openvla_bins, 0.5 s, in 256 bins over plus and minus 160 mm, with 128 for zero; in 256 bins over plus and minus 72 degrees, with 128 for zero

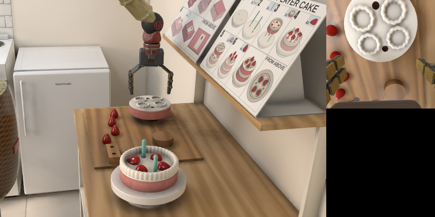R -51 -60 1673, -4 92 38, 100 1 7, 132. Base. Camera 1611, 4 -92 -38

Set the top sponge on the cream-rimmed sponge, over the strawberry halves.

123 117 171 129 113 122 255 128 128 128
